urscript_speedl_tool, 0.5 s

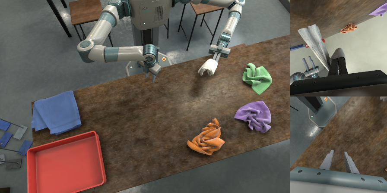R -9 1046 591, 0 100 0, 78 0 -63, 42. L 399 1062 670, -46 1 -89, 88 -14 -45, 4. Base. Camera 1238, -4 91 40, 100 4 0

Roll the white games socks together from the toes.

speedl(in_tool([0.000, 0.000, 0.000, 0.00, 0.00, 0.00]), a=5) # right
rq_move(171) # right
speedl(in_tool([0.000, -0.003, 0.002, 0.00, 0.00, -0.78]), a=5) # left
rq_move(255) # left
set_base([0.000, 0.000, 0.000])
